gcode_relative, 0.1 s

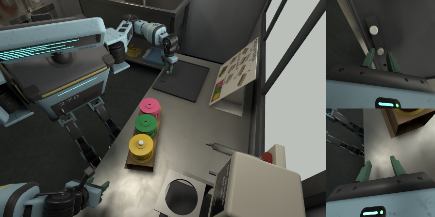R 508 -144 72, -31 49 -82, 84 54 0, 55. L 159 569 39, -1 0 -100, 100 -9 -1, 34. Base. Camera 801 -117 751, -45 46 -77, 69 73 3

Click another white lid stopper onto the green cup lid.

T2 G91 G1 X-0.2 Y0.0 Z-4.0
